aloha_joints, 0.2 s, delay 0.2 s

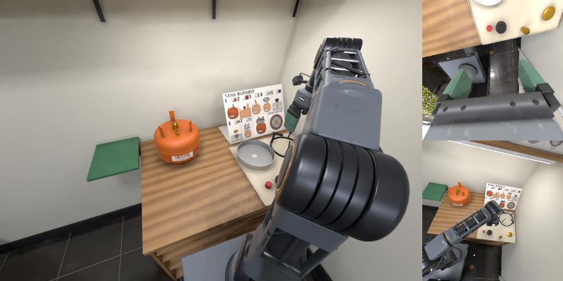R joints 45 -1 86 0 95 -45, 316 -257 375, 0 0 -100, 0 -100 0, 94. Torso joints 397. Base. Camera 20 141 653, 72 -23 -66, -31 -95 0
[0.787, -0.019, 1.494, 0.000, 1.666, -0.787, 1.00, 0.397, 0.000, 0.000, 0.000]

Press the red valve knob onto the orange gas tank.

[0.772, -0.030, 1.588, 0.000, 1.583, -0.636, 0.90, 0.397, 0.000, 0.000, 0.000]
